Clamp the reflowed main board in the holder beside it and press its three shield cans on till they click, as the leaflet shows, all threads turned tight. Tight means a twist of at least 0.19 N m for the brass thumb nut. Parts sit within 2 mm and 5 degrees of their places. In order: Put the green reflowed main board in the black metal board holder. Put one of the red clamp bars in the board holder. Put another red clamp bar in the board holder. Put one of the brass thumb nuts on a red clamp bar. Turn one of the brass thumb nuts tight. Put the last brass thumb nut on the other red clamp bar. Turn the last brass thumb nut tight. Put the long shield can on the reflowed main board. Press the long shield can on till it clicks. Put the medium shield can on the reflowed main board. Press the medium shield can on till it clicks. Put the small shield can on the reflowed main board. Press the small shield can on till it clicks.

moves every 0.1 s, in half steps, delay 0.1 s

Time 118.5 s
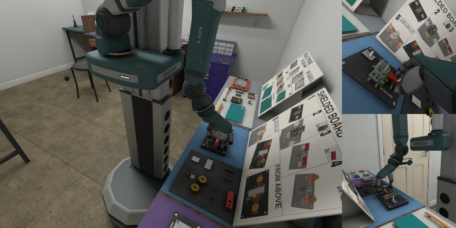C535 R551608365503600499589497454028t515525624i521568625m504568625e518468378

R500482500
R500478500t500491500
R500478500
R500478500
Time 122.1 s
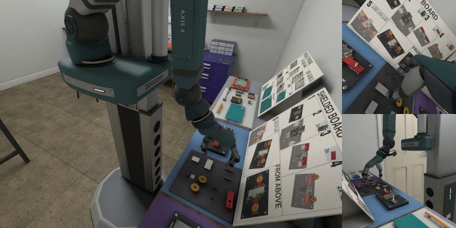C535 R542598338502600499588497453063t515502625i520593627m504568617e500460357

Rt500486498i496512497m502476458
Rt500492498
hold
Rm500499496
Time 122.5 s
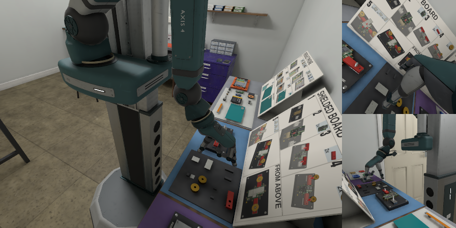C535 R542598338502600499588497453070t515489623i516602625m506544576e500460357

Rt500502501i499498501
R499500496t500511501i499488500
R498500491498500501500t500512501
R497502482t500513501i500489500
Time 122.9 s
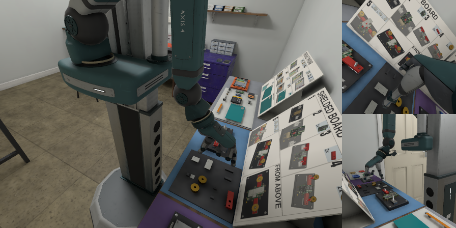C535 R542598337502600498588497453061t515493624i515594626m506543574e500460357

R496504475497500502500
R496504472497500502500i500494500
R495504471497500502500t500502498
R494504472497500502500t500499499i500501500
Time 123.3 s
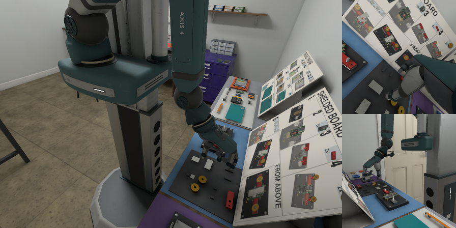C535 R541599332500600496588498453045t515504625i515585625m506543574e499461354

R495504471497500502500t500503500i500494500m500500499
R496504472498500504500t500503500i500499500m501500500
R496504472498500504500t500504500
R495504471497500502500m500500501
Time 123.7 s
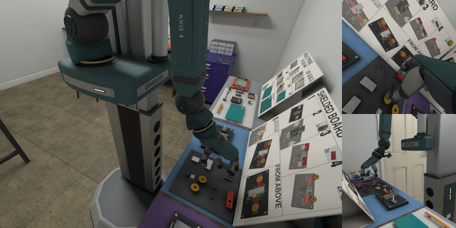C535 R541600326497600494588499453041t515507625i515583625m507543574e498462351

R495504471497500502500t500503500i500496500m499500500
R495504471497500502500t500499500i500501500
R495504471497500502500t500501500
R499508473497500502500
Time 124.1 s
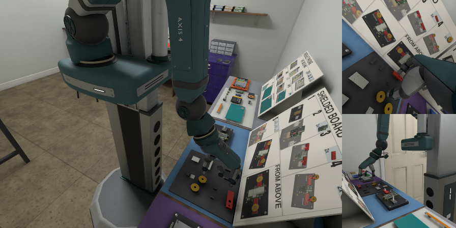C535 R540601320495600491588500452040t515509625i515583625m506543574e497463348

R504512476497500502500
R507514477
R507516479497498500500
R507514482497498500500
